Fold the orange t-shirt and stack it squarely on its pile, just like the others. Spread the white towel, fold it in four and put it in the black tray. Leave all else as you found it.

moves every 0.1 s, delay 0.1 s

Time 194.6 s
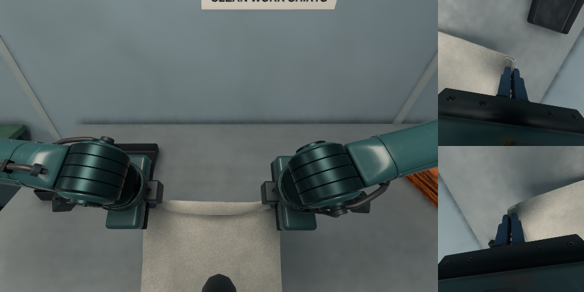C541 R530593317500588547500547412004e602526296 L466593317500588547501453588004e391536292 E500540

hold
R500501501 L500501501
R500503504 L500503504
R500507507 L500507507
R500511512499500500500 L500511512499500500500
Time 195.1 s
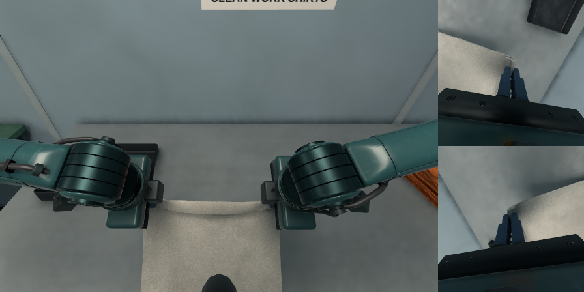C540 R530593318500588547500547412004e602526296 L466594318500588547500453588004e391536292 E500540

R500514516 L500514516
R500516518 L500516518
R500518519499500500500 L499517519499500500500
R500518520 L499517520
R499517521499500501500 L500518520
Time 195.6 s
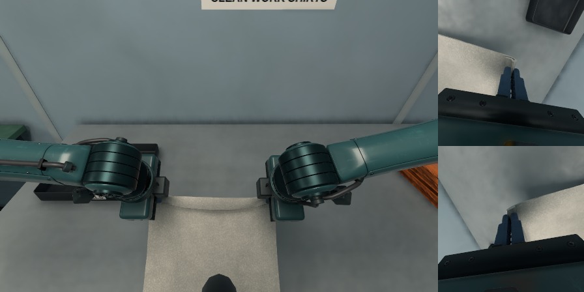C540 R530601326501589546500546411004e601531298 L466601326500589546500454589004e392540293 E500540

R500517521 L500518520
R500517520499500500500 L500517520499500500500
R500517520 L500517520
R500517520499500500500e492506505 L500517521
R500518520 L499517521499500499500
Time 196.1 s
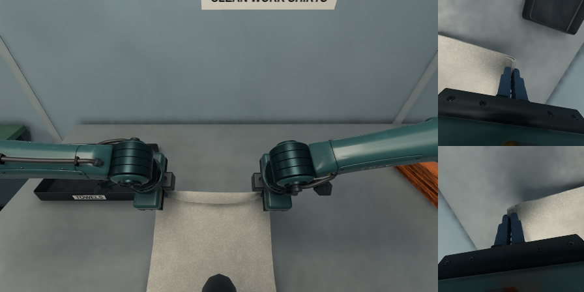C540 R530610337501589545500545411004e599536300 L467611337500589545501455589004e395545295 E500540

R500517521 L500517520e507504505
R499517521499499501500 L500516521
R500517520 L500516521499500500500
R500516520499500500500 L500516521
R500516521 L499517521
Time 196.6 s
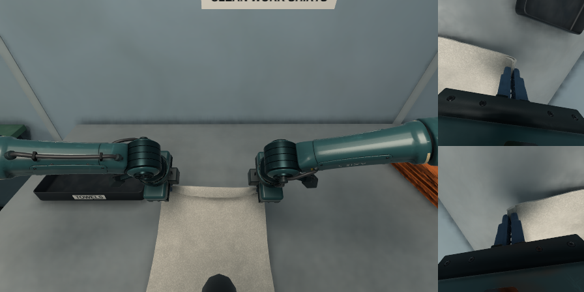C541 R530619348500590544500544410004e595541302 L467619348500590543500457590004e399548298 E500540

R499516521499500500500 L500516521499500500500
R500517521 L500516520
R500517521499500500500 L500516521499500500500
R500516520498500500500 L500516521
R500514518 L500514519499500500500
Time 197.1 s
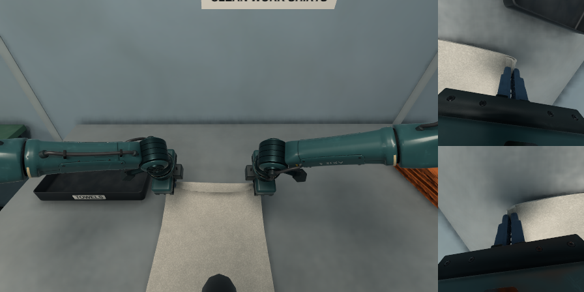C541 R530628360500591542500542409004e589546305 L466628360500591542500458591004e405552301 E500540

R499512516 L500512516
R500509512 L500509512
R500506508 L500506508
R500503504 L499502504
L500501501
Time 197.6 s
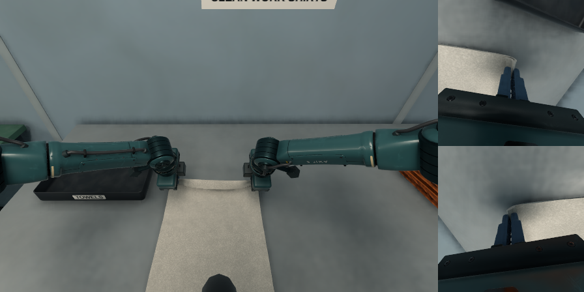C541 R530634367500591541500541409004e585550306 L467634367500591541500459591004e410556303 E500540

R500500500
hold
L500500500499499500500
R500500500499500500500
R500502503 L500502503499500500500
R500504507498500500500 L500504507498500500500
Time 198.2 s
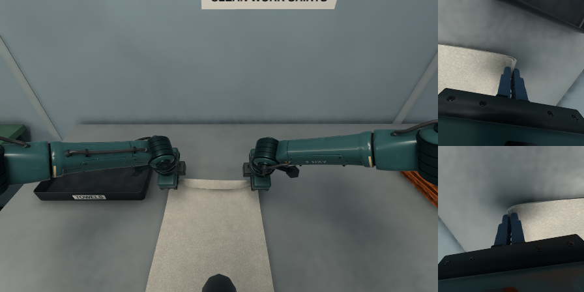C541 R530634368500591541500541409004e584551306 L467634368500591541500459591004e410556303 E500540

R500507512497500500500 L500507512497500500500
R500508516496500500500 L499509515496500500500e515501506
R500510517496500500500 L500510517496500500500e518503506
R500509518496500500500 L500508518496500500500
R500510518496500500500 L500509518496500500500
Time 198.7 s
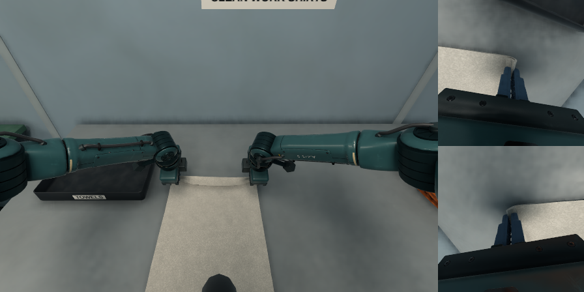C541 R530637374500593536500536407004e579554308 L466638374500593536500464593004e417558305 E500540

R500509517496501500500 L499509518496500500500
R500507513497501500500 L499508513
R500505508498500500500 L500505507498499500500
L500502503
R501501501 L500501501500500500500
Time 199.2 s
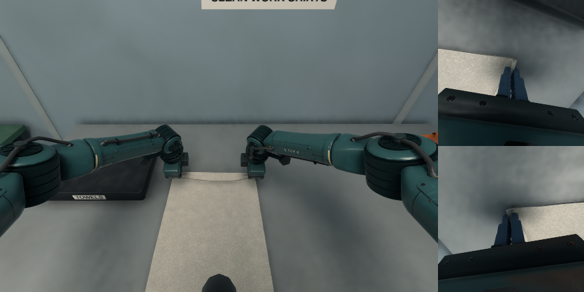C540 R530641382500595530500530405004e569559309 L466642382500595530499470595004e426562307 E500540

hold
hold
R500501501500500500526 L500501500500500500526
hold
hold
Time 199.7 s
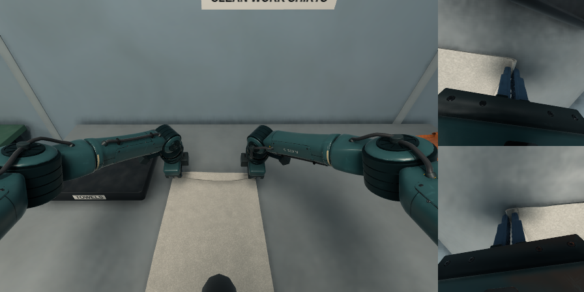C540 R530641382500595531500531405010e569560309 L466642382500595531500469595008e426562307 E500540

R500501499
L500501500
hold
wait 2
R500502500
R500502502501500500500 L500502503
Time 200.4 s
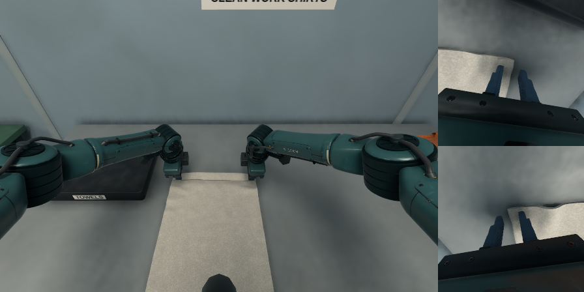C540 R530641382500595531500531405030e569559309 L466642382500595531499469595030e426562307 E500540

R500503506 L500502507501500500500
R500503510502500500500 L500502510503500500500
R500503513503500499500 L499502513504500500500
R500503515504500499500 L499502516504501500500
R500503518505500500500 L500502518504501500500
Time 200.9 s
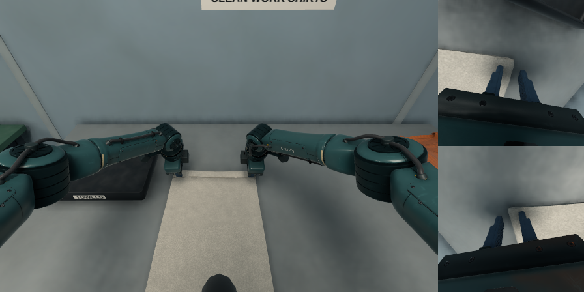C540 R530641387500594534500534406030e566560309 L466642387500594534499466594030e429563308 E500540

R500503519505500500500 L500502519505500500500
R500503518505500500500 L500502519505500500500
R499502515504500500500 L500501516505500501500
R500501513504500500500 L500500513504500501500
R500498510504500500500 L500497511503500500500
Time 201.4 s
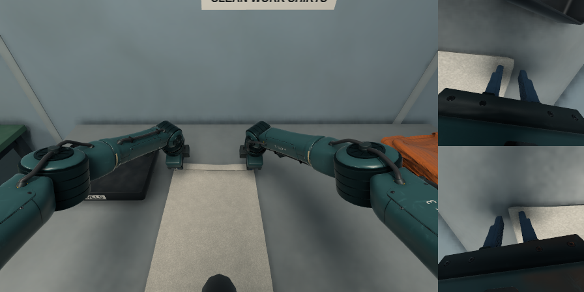C540 R530640395500591541500541409030e559563309 L466641395500591541500459591030e436565308 E500540

R499494508503500500500 L500493509503500500500
R499489507503500500500 L500488507503500500500
R499485506 L500484506503500500500
R501483504502500500500 L500483504
R500484503502500500500 L500484503502500500500
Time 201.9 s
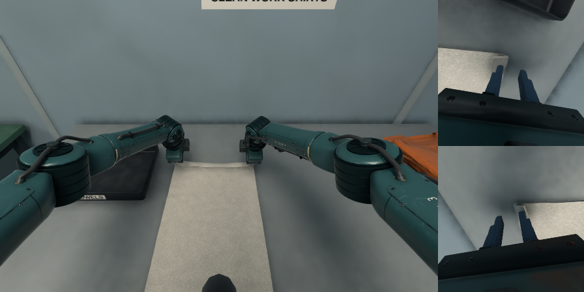C541 R530635399500589545500545411030e558561309 L466636399500589545500455589030e437563309 E500540

R501488501 L500488501
R499491500501500500500 L500491500
hold
hold
hold
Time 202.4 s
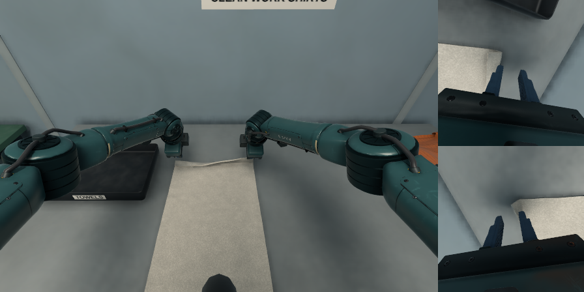C540 R530630399500588547500547412030e562557310 L466631399500588547500453588030e433560309 E500540

R500500500 L501500500
hold
hold
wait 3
R497498494499500500540 L500500498500500500470e498496501
R493496486497500500540 L500500496
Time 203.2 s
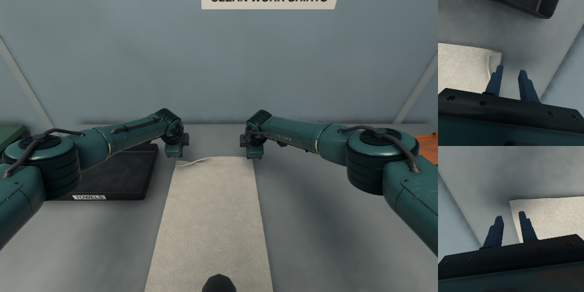C541 R530630399500588547500547412030e562557310 L466631399500589546500454589029e434560309 E500540

R489494478495500500540 L500499494499500500500
R486495472494500500540 L501499493498500500500
R484494468493500500540 L501499492497500500500
R483495466492500500540e508486500 L501499491497500500500
R482495466492500500540 L501499491497500500500
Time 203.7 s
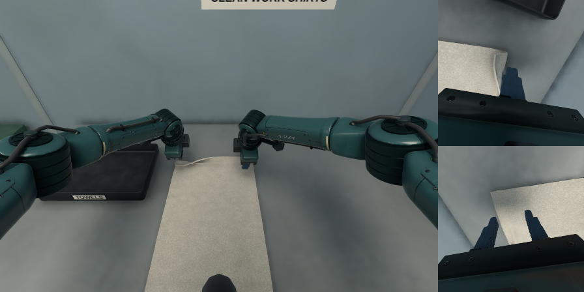C541 R523628385500592538500538408056e568552310 L467630395500590544500456590000e431558309 E500540

R482496465492500500540 L501500491497500500500
R483497465492500500500 L500500492497500500500
R483498465492500500500 L501500492497500500500
R483498466492500500500 L501500493
R483498466492499500500 L501500493498500500500
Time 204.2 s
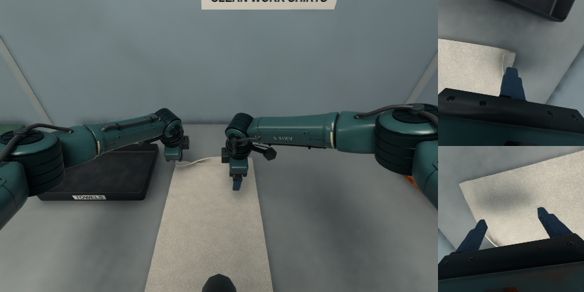C541 R514626367500597525500525403100e570548311 L467630391500592539500461592000e428557309 E500540

R484499465492499500500 L500500494497500500500
R484500465492500500500 L501500494497500499500
R484500466493500500500 L500500494497500500500
R483501465493500500500 L500501494497500500500
R482503463494500500500 L500502495498500500500
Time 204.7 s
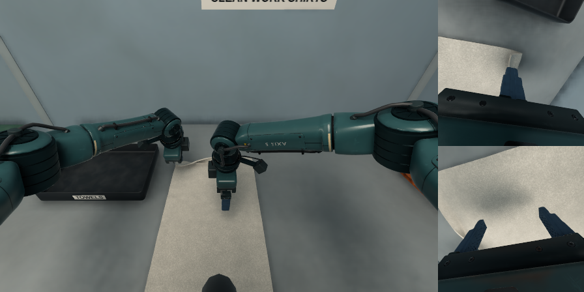C541 R505626349500599512500512401100e568547311 L467630388500594535500465594000e427557309 E500540

R481506460495500500500 L500505495498500500500
R481510459496500500500 L500509495498500500500
R482514461496500500500e490507500 L501512495498500500500
R485517468496500500500e488508500 L500514496498500500500
R489519475496500500500 L500515497498500500500
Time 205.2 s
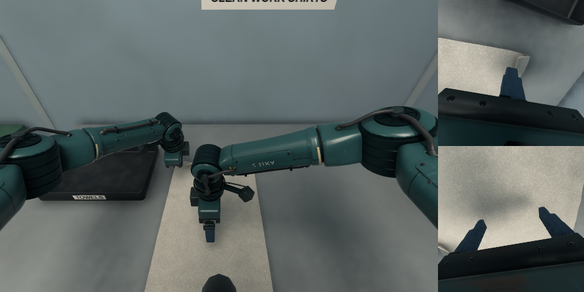C540 R495631328500600504500504400100e564549311 L467635385500595531500469595000e427558308 E500540

R494521484496500500500 L500515499
R498520493 L500515500
R500519497 L500513500
R500516499 L500511500
R500509500 L500506500
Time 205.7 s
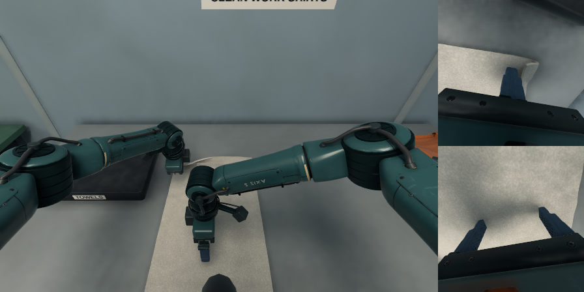C541 R493641322500600500500500400100e560555310 L467642384500595530500470595000e430563308 E500540

L500502500
R500500500
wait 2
R500501500
R500502500
R500503500
hold
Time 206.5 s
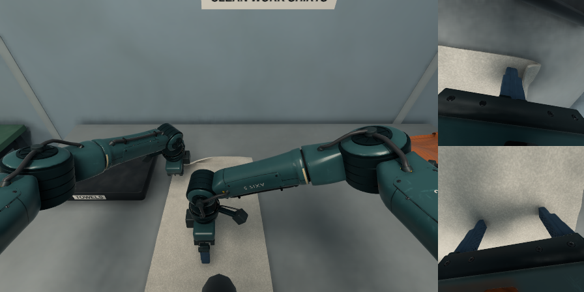C541 R493643323500600500500500400100e560557310 L467643384500595530500470595000e431564308 E500540

R500502500
R500502500
R500503500
hold
R500502500
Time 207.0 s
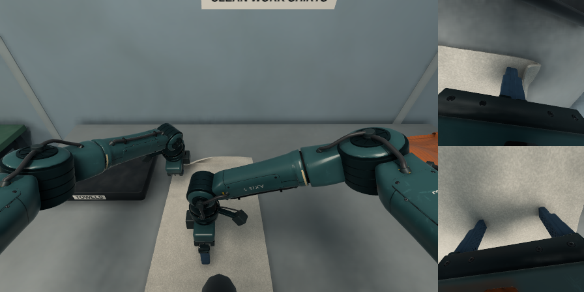C540 R493644323500600500500500400100e559557310 L467643385500595530500470595000e431564308 E500540

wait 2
R500502499
R500502497
R500502493
R500502489
R501502486
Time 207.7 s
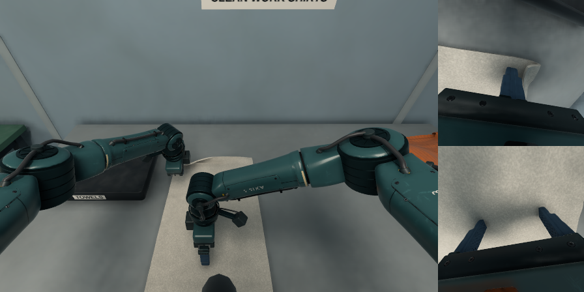C541 R493644322500600500500500400100e559557310 L467643384500595530500470595000e431564308 E500540

R501502485
R501502485
R501502484
R501502484
R501502484
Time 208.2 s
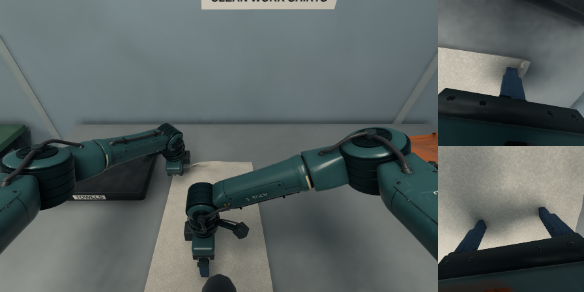C540 R493644315500600501500501400100e560557310 L467643384500595530500470595000e431564308 E500540

R500502485
R500502487
R500502490
R501502494
hold
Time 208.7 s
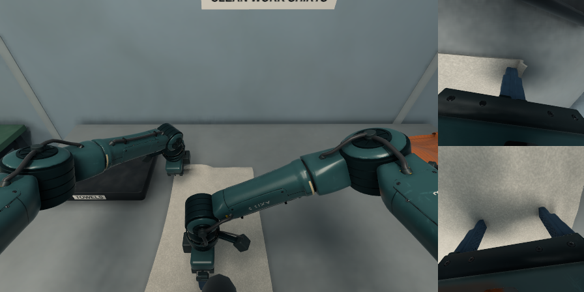C540 R493644309500600501500501400100e560558310 L467643384500595530500470595000e431564308 E500540

hold
hold
L500501501
L499501502
L498502505501500500500
L497502507502500500500
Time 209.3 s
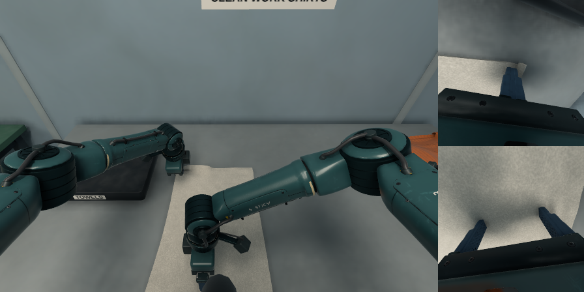C540 R493644308500600500500500400100e560558310 L467643385500595530500470595000e431564308 E500540

L497503509502500500500
L497502510503500500500
L498502510503500500500
L498502510503500500500
L498501509503500500500
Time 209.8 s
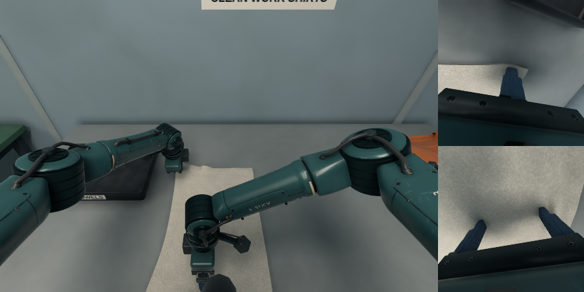C540 R493644308500600501500501400100e560558310 L466644390500594534500466594000e434565308 E500540

L498501506
L499501504502500500500
hold
hold
hold
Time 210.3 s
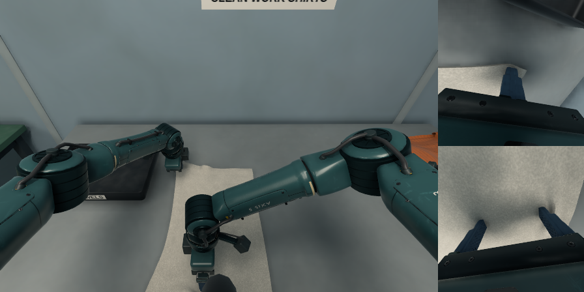C540 R493644308500600501500501400100e560558310 L466644392501593537500463593000e436566308 E500540

R501496498499500500490 L499495501500500501526
R501489498499500500490 L499487501
R502481499499500500490 L499479500
R503477499500500500460 L499476497
R506479499500500500460 L500477495
R508484497500500500460 L500482493498500500500
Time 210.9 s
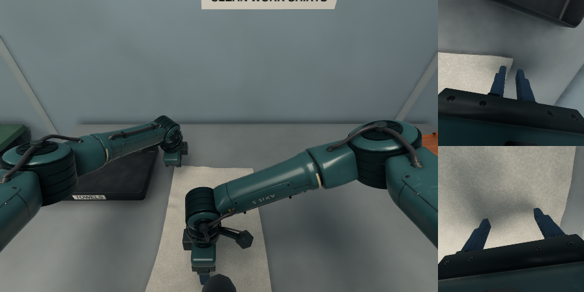C541 R494637307500600500500500400078e563554311 L465636392500593537500463593025e431561308 E500540

R512487496500500500460 L499485489497500500500
R517489494500500500466 L499487485496500500500
R522490492 L499489480496500500500
R526492490 L499491476496500500500e480488496
R530493488 L499492472496500500500
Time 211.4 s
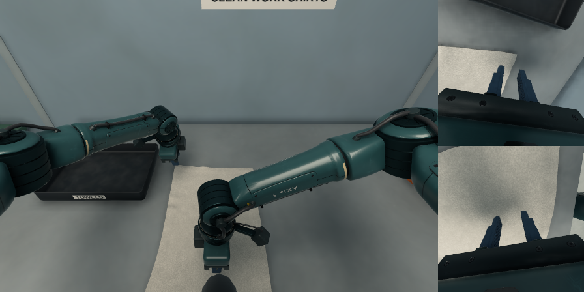C541 R501630304499600500500500400033e571549310 L465628385500594533500467594026e422556308 E500540

R532494486 L499493470496500500500
R532496487 L499495469497500500500
R529498488 L499497473497500500500
R523499491 L499499478
R517500493e513496494 L500500484498500500500
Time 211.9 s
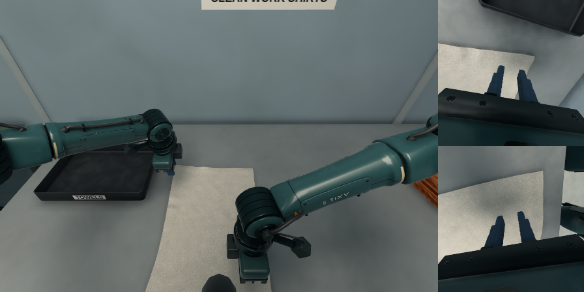C540 R517628298499600500500500400026e587545306 L464625370499596528500472596026e411552304 E500540

R509500496e505494498 L500500491
R503500499e501499499
Re501500500
L500500500
hold
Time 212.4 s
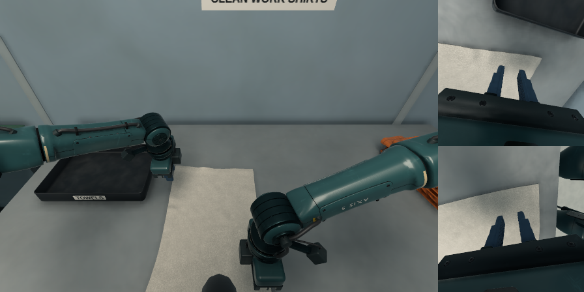C541 R522628296499600500500500400026e591544304 L464625365499596526500474596026e409552303 E500540

L500499499
R501501498 L500501492499500499500
R501502497 L500502483498500500500
R501502495 L500503472497500500500e488497494
R502502493 L500504464497500500500e485496492
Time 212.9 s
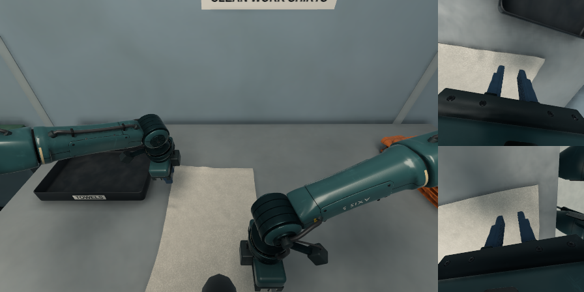C541 R522628295500600500500500400026e590544304 L464625362500597525500475597026e407552302 E500540

R503503492 L499504459496500500500
R502503492 L499504456495500500500
R502503491 L499505454495500500500
R502503491 L500506454495500500500
R503503492 L500505454495500500500
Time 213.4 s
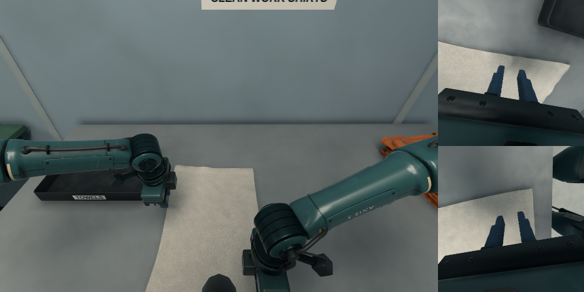C541 R523629291500600500500500400026e591546304 L463627340500598518500482598026e399551297 E500540

R503503492 L500505454495500500500e488501491
R503503491 L499505454495500500500e490500492
R502503491 L500505454495500500500
R502503491 L500504454495500500500
R502503492 L500505454495500500500
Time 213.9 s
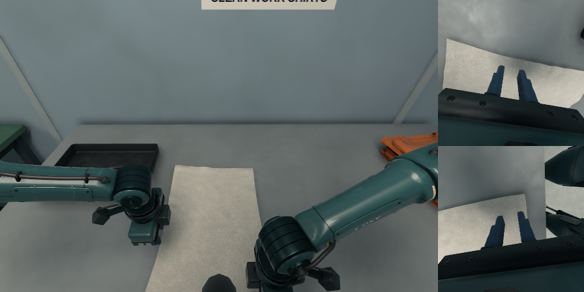C541 R524631287500600500500500400026e591548304 L463630316500599510500490599026e393553293 E500540

R503503492500500499500 L499505455495500500500
R502503492 L499505456496500500500
R502503492 L499504460496500500500
R502502493 L500503466496500500500
R502502496 L500502474
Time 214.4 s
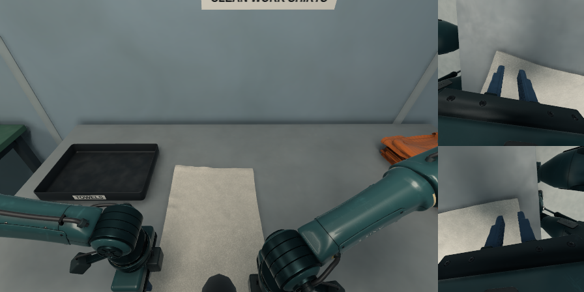C540 R525633282501600500500500400026e591550304 L463632293500600503500497600026e390557288 E500540

R501501497 L500502482498500500500e500503499
L500502490e500499501
hold
hold
hold
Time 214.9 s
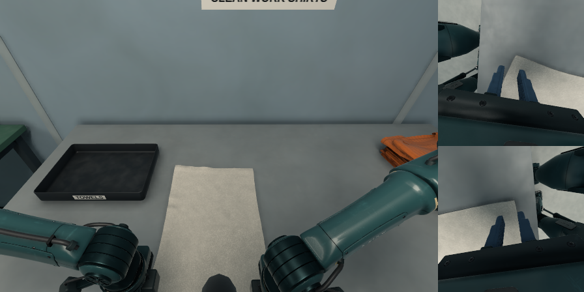C541 R526633281501600500500500400026e591551303 L463633284500600500500500600026e390558288 E500540

R500510500 L500509504500505500500
R501519501500501500500 L501519508500509500500
R502523501500502501500 L501524510500511500500
R501521501 L501522509500510500500
R501514500 L501514506500507500500
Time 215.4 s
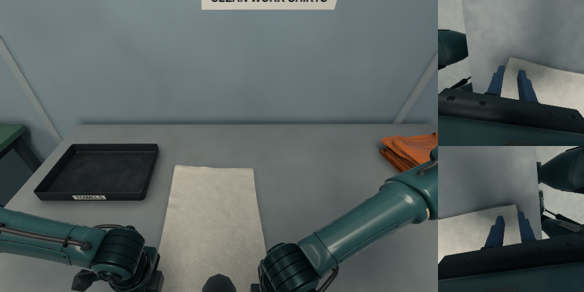C541 R526641281500600500498500400026e591555303 L463641287500600500512500599026e391560289 E500540

hold
hold
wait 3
R500501500 L500501500
R500502500 L500503500
R500503500 L500503500
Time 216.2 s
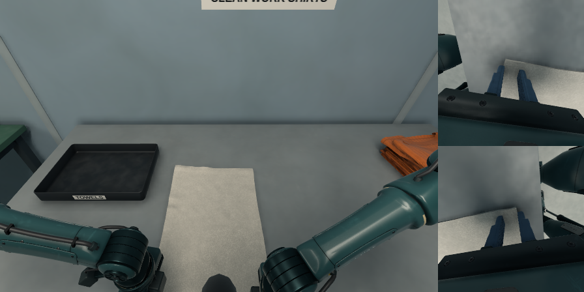C541 R527643281500600500498500400026e592557302 L463643289500600500516500599026e392562289 E500540

R500503500 L500503499
R500503500 L500503499
R500503500 L500503500
R500503500 L500503500
R500503500 L500503500
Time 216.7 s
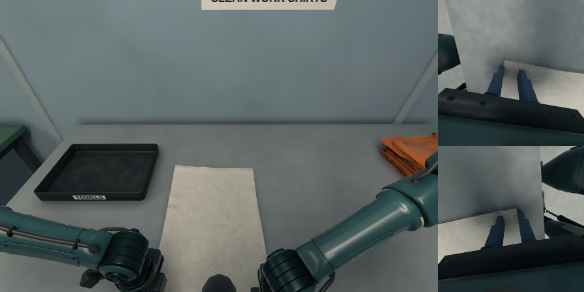C540 R527645281500600500498500400026e591558302 L463645288500600500516500599026e393562289 E500540

R500503500
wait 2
R500502500499500500497 L499503500500500500497
R500502500499500500496
R500503500500500500497 L500502500500500500497
hold
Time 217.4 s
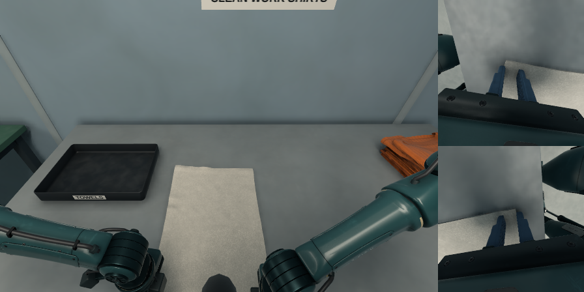C540 R527645282500600500498500400022e591558302 L463645289500600500516500599023e393563289 E500540

R500502499500500500497 L500503499499500500497
hold
R500503499499500500497 L499502499499500501497
hold
R501502500499500500497 L499503500500500500497
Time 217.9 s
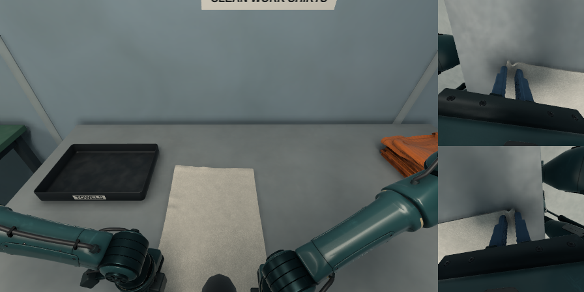C540 R526645281499600500499500400016e591558302 L463645289500600500516500599016e393563289 E500540

hold
R501503500500501499497 L499503499500500500497
hold
R501503499500500500497 L499502499499500500497
hold
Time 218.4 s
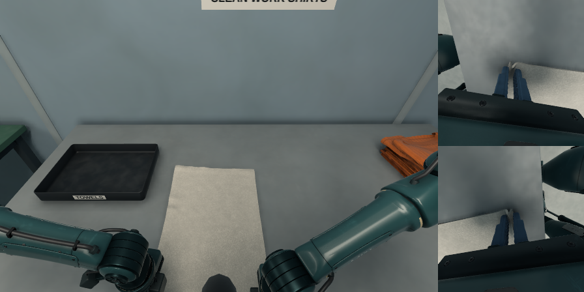C540 R526645282500600500498500400011e591559302 L463645289500600501516499599011e393563289 E500540

R501502499499500500497 L500503500500500501497
hold
R501503500
L499503500499500500500
hold
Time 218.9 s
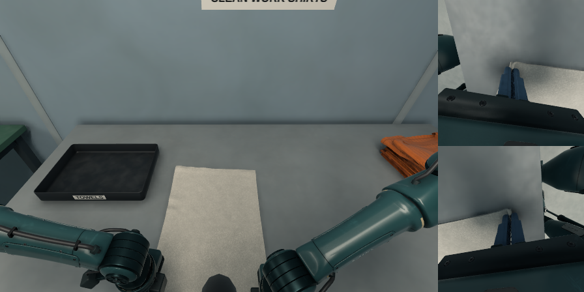C540 R526645281499600500498500400004e591558302 L463645289500600501516499599003e393563289 E500540

R501503500500500499508 L499502500500500500508
hold
R501503500500500499508 L500503500
hold
hold
